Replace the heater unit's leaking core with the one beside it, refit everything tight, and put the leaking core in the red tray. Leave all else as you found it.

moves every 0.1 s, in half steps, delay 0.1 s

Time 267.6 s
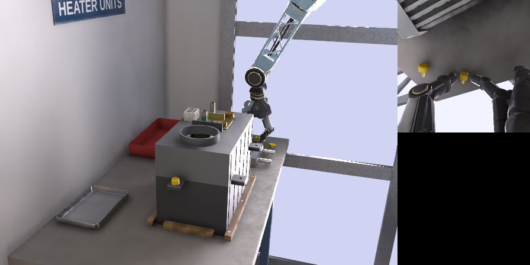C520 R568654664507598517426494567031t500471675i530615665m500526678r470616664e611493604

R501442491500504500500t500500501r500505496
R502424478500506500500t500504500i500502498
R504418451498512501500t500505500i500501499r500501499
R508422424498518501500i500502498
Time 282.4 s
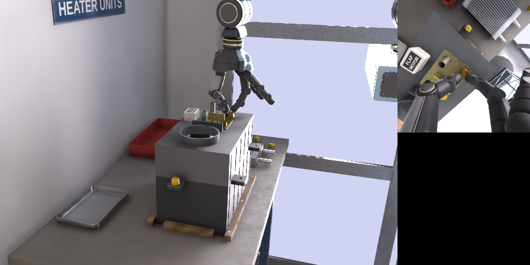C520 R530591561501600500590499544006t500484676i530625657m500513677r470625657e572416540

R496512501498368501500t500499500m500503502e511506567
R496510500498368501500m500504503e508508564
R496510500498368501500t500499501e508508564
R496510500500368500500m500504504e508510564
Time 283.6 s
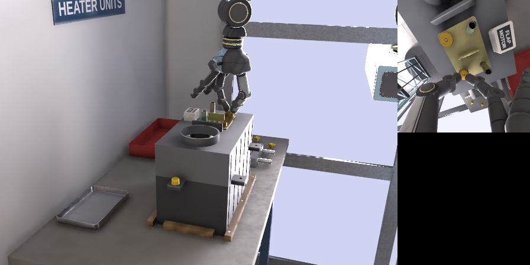C520 R529590561500600501429500570007t500483676i530625657m500513679r470625657e579417564

R500500500498570501500
R503498501500608500500
R503498501500624500500m500507502
R500498500501626502500m500502500
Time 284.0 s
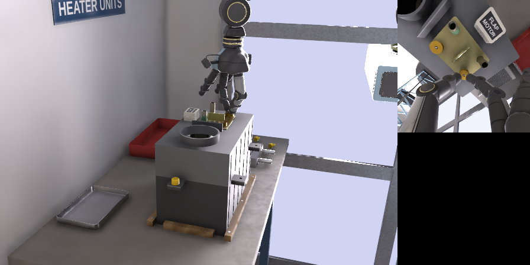C520 R529590561500600500464500593010t500483676i530625657m500517680r470625657e578416559

R500498500501626502500m500497498
R499498498500626500500m500495498e488498449
R499500498500626500500
R499502498500626500500
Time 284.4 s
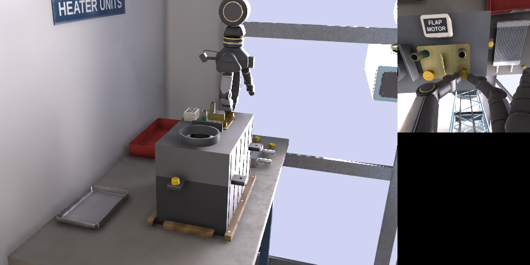C520 R530590561500600500550500586011t500483676i530625657m500517679r470625657e575415548

R499506498501626502500
R499510498501572502500
R501514502502478499500e493508516
R501512504501402497500e502504549
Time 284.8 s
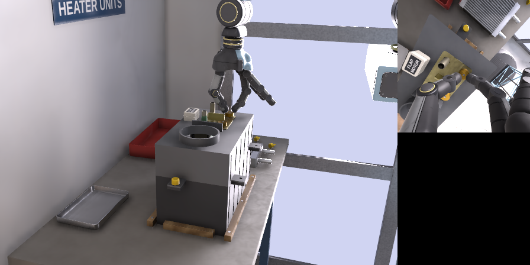C520 R529591561500600500597500526009t500483676i530625657m500515678r470625657e572416539

R500510504500374500500
R497510503500368500500
R497510503500368500500t500501499
R496510501500368500500
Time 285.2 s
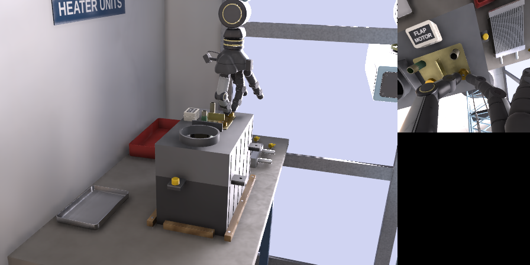C520 R530591561500600500554500584008t500483676i530625657m500514677r470625657e574416548

R498510501499370498500
R497506499499370498500e513510566
R497502499497372499500m500500502
R498498501498418501500
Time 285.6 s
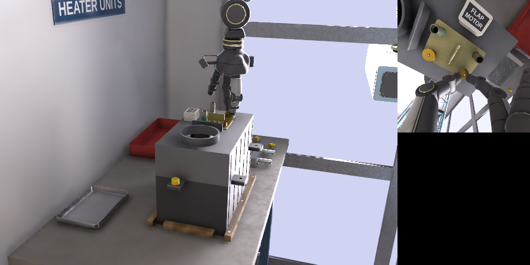C520 R530591561501600501468499595009t500483675i530625657m500515677r470625657e577417558

R499494498498510501500
R499492496498588501500
R499494498499622503500
R501496502501628502500
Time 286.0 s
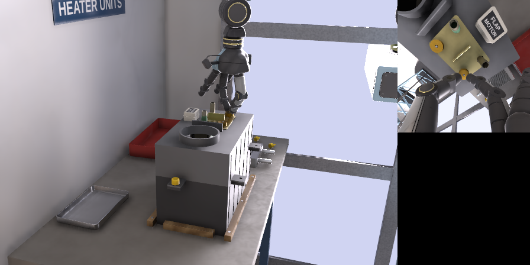C520 R529590561500600500462500592010t500483675i530625657m500516680r470625657e578416560

R500500500500628500500m500499499
R499500496500626500500e485498450
R499500498500626500500m500500499
R502500499501626502500
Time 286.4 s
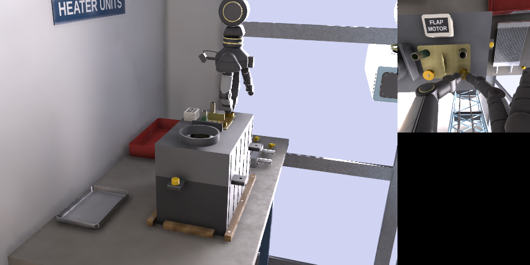C520 R529590561500600500549500587008t500483675i530625657m500514679r470625657e576415549

R499506498501626502500
R499510498500580500500
R500514500502488499500
R501514502502408499500
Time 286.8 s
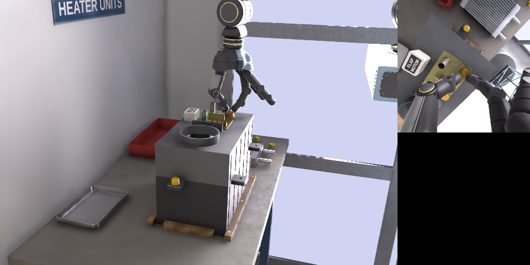C520 R529590561500600500597500526008t500483675i530625657m500514678r470625657e572416539

R499512503500374500500e507506562
R496512501499368498500e511506571
R496512501499368498500t500500501m500502503e510508569
R496510500498368501500e508508564
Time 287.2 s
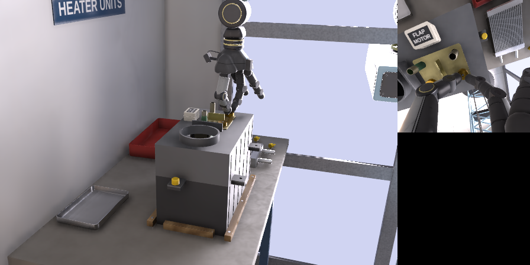C520 R530591561501600501556499583006t500483675i530625657m500513676r470625657e574416548

R497512499498368501500m500503504e508510564
R497510499497368499500
R499506498497372499500t500499500m500504503
R499502498497410499500m500504503
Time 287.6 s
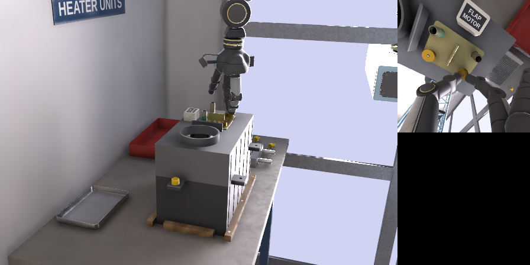C520 R530591562500600501470499595006t500484676i530625657m500513677r470625657e577416559

R499498498498500501500m500504503
R499496498498580501500m500504503
R499496498498620501500
R500498500500626500500e487494451
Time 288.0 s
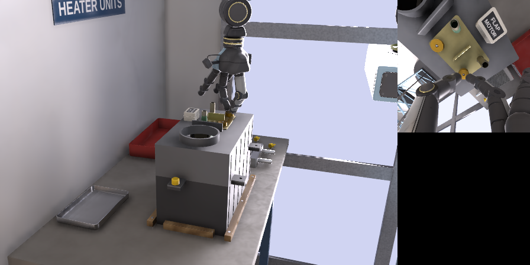C520 R529590561500600500460500592009t500483676i530625657m500515679r470625657e579416560

R500500500500626500500m500499499
R499500498501626502500m500498498
R499500498501626502500m500498498
R499500498501626502500
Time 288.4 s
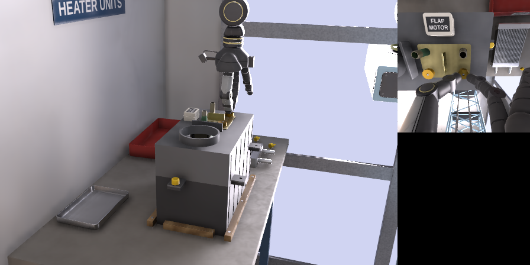C520 R530590561500600500546500589010t500483676i530625657m500516679r470625657e576415550

R499506498500626500500
R499510498500590500500e482508466
R500512500500498500500e492508507
R501514502500414500500e500506543
